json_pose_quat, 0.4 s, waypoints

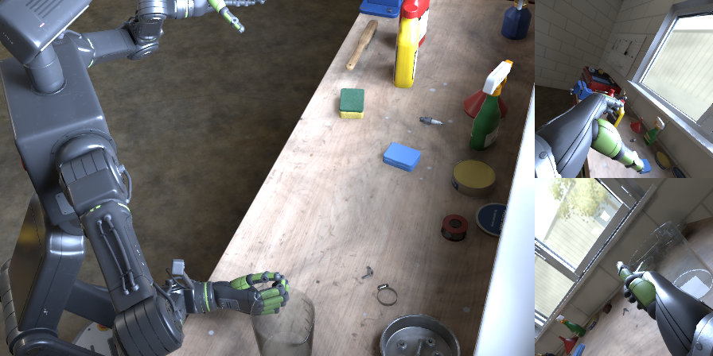R 329 -375 107, 95 33 2, 32 -94 8, 0, tips 65 95 80, 23 64 99, 5 63 104, -12 57 97, -30 59 87. L 493 126 381, 65 -66 -37, -75 -63 -20, 96, tips 15 12 123, 21 -106 124, 4 -106 125, -13 -107 122, -28 -104 102. Camera 54 -1158 1202, 23 67 -71, 92 -38 -6
{"right": {"position": [0.329, -0.375, 0.107], "rotation": [0.089, -0.686, -0.144, -0.708], "gripper": 0.000, "thumb": [0.065, 0.095, 0.080], "index": [0.023, 0.064, 0.099], "middle": [0.005, 0.063, 0.104], "ring": [-0.012, 0.057, 0.097], "little": [-0.030, 0.059, 0.087]}, "left": {"position": [0.493, 0.126, 0.381], "rotation": [0.159, 0.724, -0.399, 0.540], "gripper": 0.096, "thumb": [0.015, 0.012, 0.123], "index": [0.021, -0.106, 0.124], "middle": [0.004, -0.106, 0.125], "ring": [-0.013, -0.107, 0.122], "little": [-0.028, -0.104, 0.102]}}

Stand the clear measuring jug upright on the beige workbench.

{"right": {"position": [0.314, -0.362, 0.106], "rotation": [0.162, -0.671, -0.207, -0.694], "thumb": [0.064, 0.096, 0.080], "index": [0.023, 0.080, 0.105], "middle": [0.005, 0.085, 0.111], "ring": [-0.014, 0.079, 0.106], "little": [-0.031, 0.067, 0.091]}, "left": {"position": [0.492, 0.126, 0.381], "rotation": [0.159, 0.723, -0.399, 0.540]}}
